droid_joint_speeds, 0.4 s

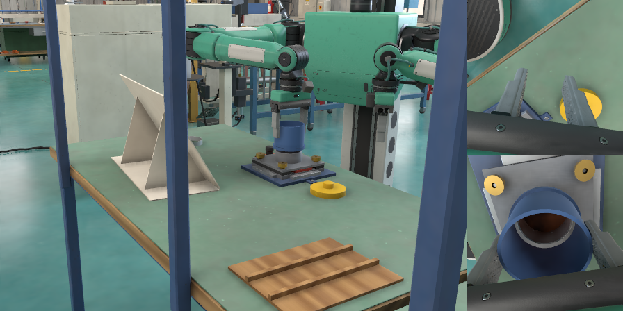R joints 91 22 -94 109 -91 87 19, 491 -10 903, 1 0 -100, 93 -37 1, 85. L joints 66 56 -63 129 85 -103 1, 440 239 919, -1 -1 -100, 93 37 -1, 40. Torso joints 570. Base. Camera 1799 713 1262, -79 -55 -28, -58 82 1

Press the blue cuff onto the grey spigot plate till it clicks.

[-0.06, 0.00, -0.05, 0.00, -0.08, -0.05, 0.01, 0.31, 0.00, 0.00, 0.00, 0.00, 0.00, 0.00, 0.00, 0.64, 0.000, 0.000, 0.000, 0.000]
